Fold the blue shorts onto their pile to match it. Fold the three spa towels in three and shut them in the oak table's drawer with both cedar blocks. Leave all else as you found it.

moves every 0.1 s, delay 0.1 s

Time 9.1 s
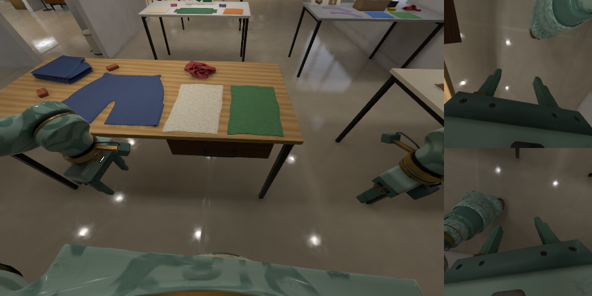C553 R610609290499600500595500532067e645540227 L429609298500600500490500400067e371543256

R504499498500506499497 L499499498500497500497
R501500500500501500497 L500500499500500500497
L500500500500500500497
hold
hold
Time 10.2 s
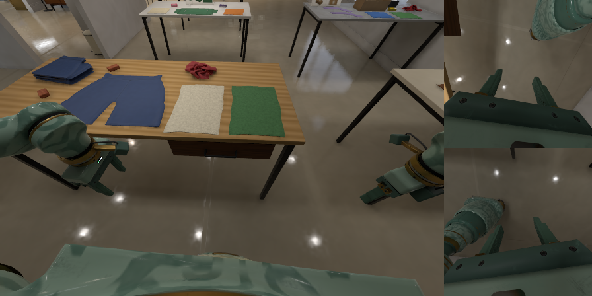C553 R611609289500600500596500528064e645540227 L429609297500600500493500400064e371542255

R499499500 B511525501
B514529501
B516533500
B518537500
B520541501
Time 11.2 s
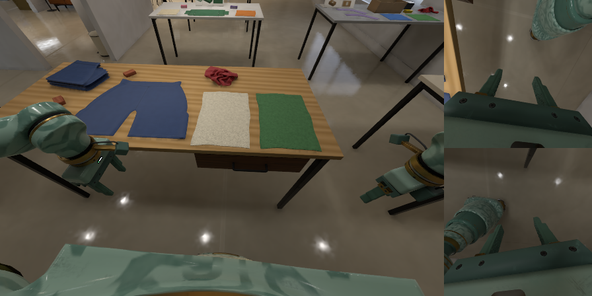C553 R611609289500600500596500528064e642540229 L429608297500600500493500400064e368542257

B528558501
B529561501
B530563500
B531566500
B532567501
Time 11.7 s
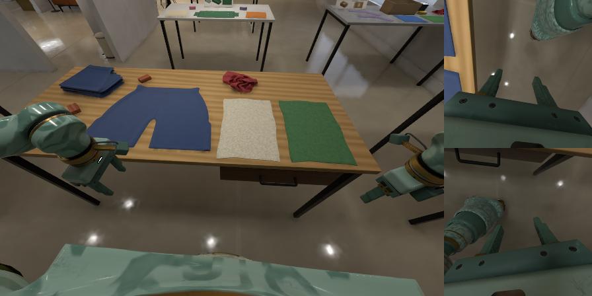C553 R611609289500600500596500528064e645540227 L429609297500600500493500400064e371542255

B532567502
B533568501
B533569501
B533569501
B533569501
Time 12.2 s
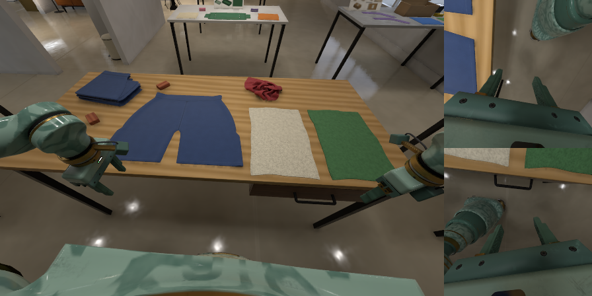C553 R611609289500600500596500528064e642540229 L429609297500600500493500400064e368542257

B532568501
B532567501
B531566501
B531565501
B530563501
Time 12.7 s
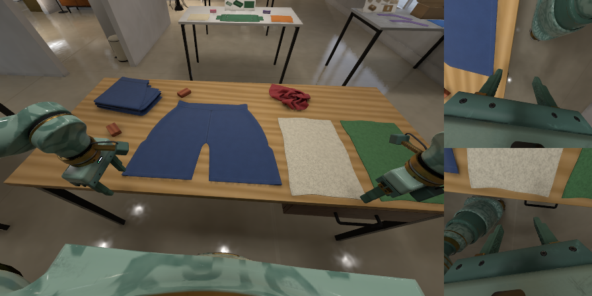C553 R611609289500600500596500528064e642540229 L429609297500600500493500400064e368542257

B529561501
B528558501
B527556501
B525553501
B524550501
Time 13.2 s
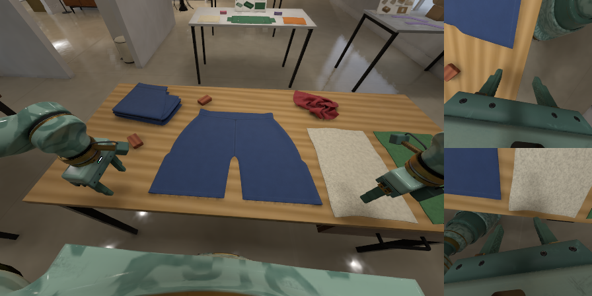C553 R611609289500600500596500528064e642540228 L429609297500600500493500400064e369542257

B522546500
B521543500
B519540501
B517536501
B515532500
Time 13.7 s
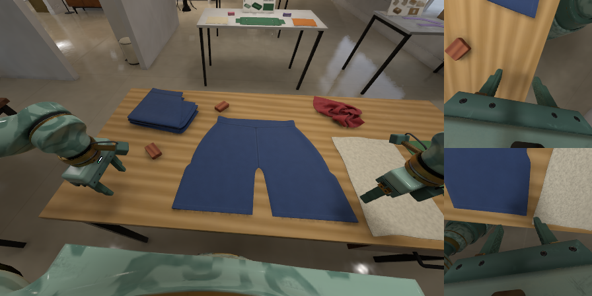C553 R611609289500600500596500528064e644540227 L429609297500600500493500400064e370542256

B513527500
B511523500
B509519501
B507515501
B505510500
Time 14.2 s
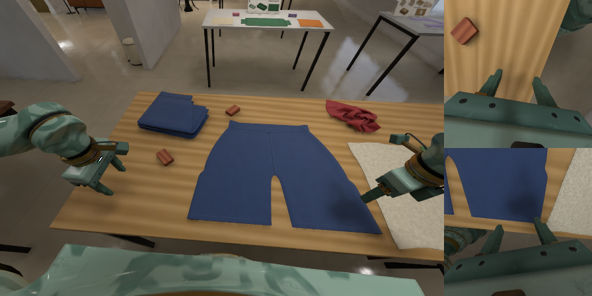C553 R611609289500600500596500528064e645540227 L429609297500600500493500400064e371542255

B502505500
hold
hold
hold
hold
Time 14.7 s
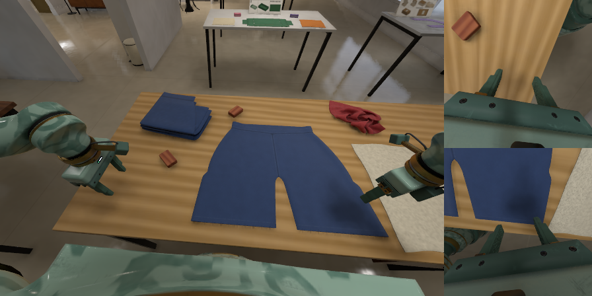C553 R611609289500600500596500528064e645540227 L429609297500600500493500400064e371542255

hold
R498500501500499501500
R494501504501497503500
R487501508502495506500
R479501513503493509500
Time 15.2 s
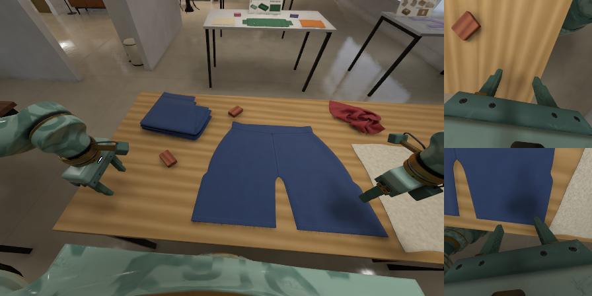C553 R609609291497600501595503531064e645540228 L429609297500600500493500400064e371542255

R470501517504491512500
R463500521506489515500
R456497525508488518500
R449493529511487522500
R444489533513488524500e496506523
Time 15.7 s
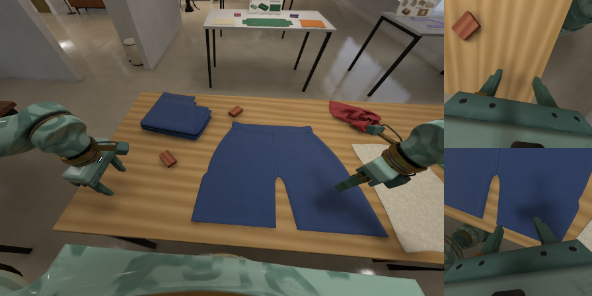C553 R590609301470595508584523549064e644544238 L429609297500600500493500400064e371542255

R440483537515490526500e494506527
R437476542517492528500e492508529
R438470544518496528500e490510530
R442465548519501528500e488510531
R447461553519505528500e486512531
